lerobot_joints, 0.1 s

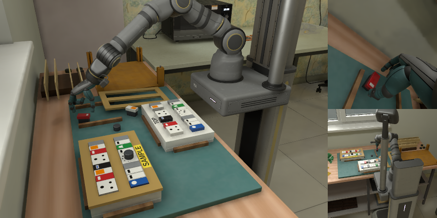R joints 8 50 22 77 -62 33 67, 652 41 871, 0 0 -100, 95 -30 0, 34, tips 13 8 105, 13 71 105, 6 36 63. Torso joints 536. Base. Camera 681 949 1321, -30 -83 -46, -94 34 0
{"j1.pos": 7.6, "j2.pos": 50.0, "j3.pos": 22.3, "j4.pos": 77.0, "j5.pos": -61.9, "j6.pos": 32.5, "j7.pos": 67.1, "grip.pos": 42, "thumb_x.pos": 12.6, "thumb_y.pos": 7.5, "thumb_z.pos": 104.8, "index_x.pos": 12.5, "index_y.pos": 71.1, "index_z.pos": 105.4, "middle_x.pos": 5.5, "middle_y.pos": 36.5, "middle_z.pos": 62.6, "t1.pos": 536.3, "forward.pos": 0.0, "left.pos": 0.0, "turn_left.pos": 0.0}

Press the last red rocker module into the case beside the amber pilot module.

{"j1.pos": 6.6, "j2.pos": 51.6, "j3.pos": 20.7, "j4.pos": 76.9, "j5.pos": -63.3, "j6.pos": 31.0, "j7.pos": 69.1, "grip.pos": 41, "thumb_x.pos": 12.7, "thumb_y.pos": 7.6, "thumb_z.pos": 104.9, "index_x.pos": 12.6, "index_y.pos": 70.8, "index_z.pos": 105.4, "middle_x.pos": 5.5, "middle_y.pos": 36.7, "middle_z.pos": 62.8, "t1.pos": 536.3, "forward.pos": 0.0, "left.pos": -0.1, "turn_left.pos": 0.0}
